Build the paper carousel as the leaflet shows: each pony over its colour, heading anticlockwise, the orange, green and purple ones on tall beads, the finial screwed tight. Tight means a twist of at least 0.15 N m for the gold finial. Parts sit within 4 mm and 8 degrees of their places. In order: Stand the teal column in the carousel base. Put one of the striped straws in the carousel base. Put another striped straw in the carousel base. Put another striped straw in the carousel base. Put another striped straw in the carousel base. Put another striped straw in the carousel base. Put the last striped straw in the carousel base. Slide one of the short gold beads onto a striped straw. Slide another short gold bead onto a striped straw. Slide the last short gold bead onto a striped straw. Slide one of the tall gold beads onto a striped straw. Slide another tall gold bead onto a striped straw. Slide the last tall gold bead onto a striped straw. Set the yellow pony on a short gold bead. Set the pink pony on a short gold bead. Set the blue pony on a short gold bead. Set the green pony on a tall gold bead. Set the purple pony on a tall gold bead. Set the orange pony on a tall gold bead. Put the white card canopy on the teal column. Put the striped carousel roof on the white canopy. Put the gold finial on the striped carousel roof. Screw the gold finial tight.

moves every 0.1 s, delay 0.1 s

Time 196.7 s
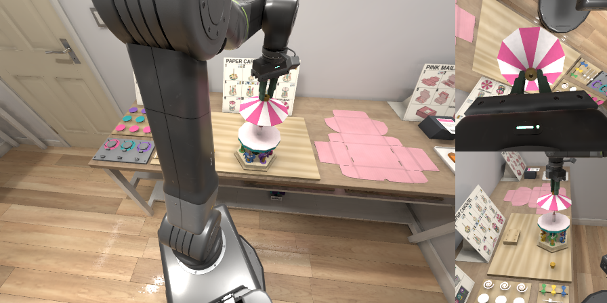C550 R532588382500600500410500456024e484508306

R499544500
R499537500
R499526499
R499512499
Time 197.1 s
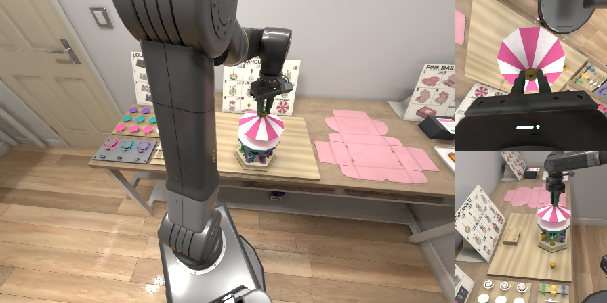C550 R532606381500600500410500456024e486509310

R499503499
hold
hold
R499501499
R499502500
